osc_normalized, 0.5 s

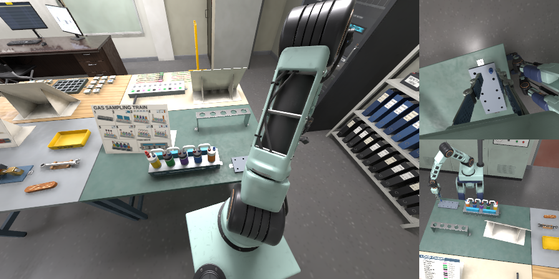R 273 -325 96, 0 0 -100, -99 16 0, 38. Base. Head -16 52. Camera -8 114 753, 59 -17 -79, -28 -96 0

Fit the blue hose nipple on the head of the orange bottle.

[-0.024, 0.039, -0.257, 0.000, 0.000, 0.000, 0.46, 0.000, 0.000, 0.000, 0.000, 0.000]
